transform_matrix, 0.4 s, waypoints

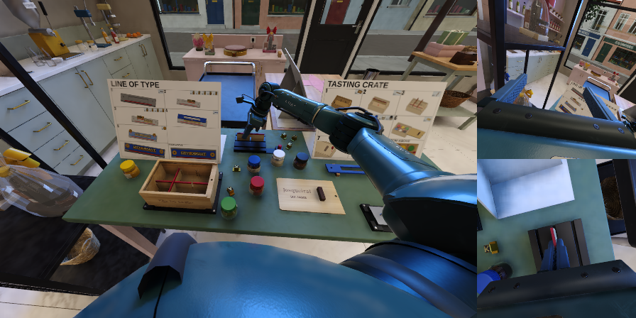R 629 -234 49, 15 36 -92, 92 -39 -1, 3. L 300 381 494, 99 10 -7, 11 -99 8, 110. Base. Head -19 46. Camera 106 -26 477, 66 -23 -72, -32 -95 0
right matrix: 0.361 0.921 0.146 0.629 0.848 -0.390 0.360 -0.234 0.388 -0.006 -0.921 0.049; gripper: 0.003
left matrix: 0.061 0.105 0.993 0.300 0.088 -0.991 0.100 0.381 0.994 0.081 -0.070 0.494; gripper: 0.110
base: 0.000 0.000 0.000
head: -0.329 0.799

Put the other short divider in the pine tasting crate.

right matrix: 0.484 0.851 0.201 0.596 0.784 -0.524 0.333 -0.212 0.389 -0.004 -0.921 0.117; gripper: 0.000
head: -0.325 0.798
